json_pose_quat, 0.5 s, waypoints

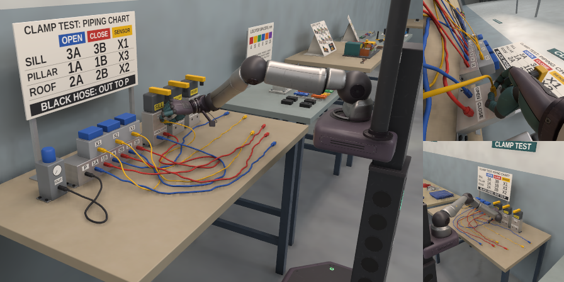R 766 162 98, 73 38 -57, 1 83 56, 3, tips 22 34 106, 19 58 108, 7 45 63, -10 43 56, -22 42 51. Base. Camera -213 1517 671, 45 -82 -37, -87 -49 2
{"arm": {"position": [0.766, 0.162, 0.098], "rotation": [0.378, 0.121, 0.878, 0.267], "gripper": 0.003, "thumb": [0.022, 0.034, 0.106], "index": [0.019, 0.058, 0.108], "middle": [0.007, 0.045, 0.063], "ring": [-0.010, 0.043, 0.056], "little": [-0.022, 0.042, 0.051]}, "base": [0.000, 0.000, 0.000]}

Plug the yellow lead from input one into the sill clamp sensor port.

{"arm": {"position": [0.776, 0.159, 0.095], "rotation": [0.390, 0.150, 0.855, 0.308], "gripper": 0.000, "thumb": [0.020, 0.057, 0.092], "index": [0.023, 0.037, 0.093], "middle": [0.007, 0.045, 0.062], "little": [-0.021, 0.041, 0.051]}}
